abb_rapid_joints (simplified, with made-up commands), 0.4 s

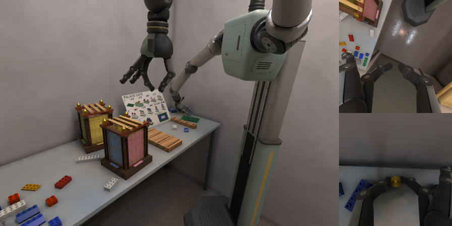R joints 41 52 -121 30 -43 5 -50, 206 -789 19, -37 -45 -81, -78 62 1, 15, tips 0 -17 144, 23 97 134, 0 16 146, -23 94 137. L joints 135 49 -128 108 -79 26 120, 501 315 496, 0 0 -100, -93 38 0, 12, tips 0 15 145, 23 -95 136, 0 -14 147, -23 -103 129. Torso joints 915. Base. Camera 517 845 604, -10 -93 -34, -99 10 4
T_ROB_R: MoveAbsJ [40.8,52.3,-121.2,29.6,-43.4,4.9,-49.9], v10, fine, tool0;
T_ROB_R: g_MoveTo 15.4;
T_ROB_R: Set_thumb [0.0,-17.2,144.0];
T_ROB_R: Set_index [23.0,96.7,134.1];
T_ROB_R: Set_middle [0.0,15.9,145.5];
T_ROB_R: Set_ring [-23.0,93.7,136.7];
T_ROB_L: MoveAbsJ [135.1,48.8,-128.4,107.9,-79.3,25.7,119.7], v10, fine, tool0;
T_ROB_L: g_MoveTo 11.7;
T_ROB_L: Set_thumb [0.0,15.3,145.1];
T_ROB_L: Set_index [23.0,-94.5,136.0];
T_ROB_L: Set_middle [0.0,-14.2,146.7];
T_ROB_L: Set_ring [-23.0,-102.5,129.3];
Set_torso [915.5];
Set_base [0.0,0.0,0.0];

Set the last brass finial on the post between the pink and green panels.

T_ROB_R: MoveAbsJ [46.7,59.3,-120.7,41.2,-45.9,-1.3,-50.5], v150, fine, tool0;
T_ROB_R: g_MoveTo 1.0;
T_ROB_R: Set_thumb [0.0,-4.3,138.5];
T_ROB_R: Set_index [23.0,89.0,139.8];
T_ROB_R: Set_middle [0.0,-5.3,135.7];
T_ROB_R: Set_ring [-23.0,84.3,142.7];
T_ROB_L: g_MoveTo 11.5;
T_ROB_L: Set_thumb [0.0,15.3,145.0];
T_ROB_L: Set_index [23.0,-98.4,132.6];
T_ROB_L: Set_middle [0.0,-13.9,147.0];
T_ROB_L: Set_ring [-23.0,-102.7,129.2];
Set_base [0.1,0.2,0.0];
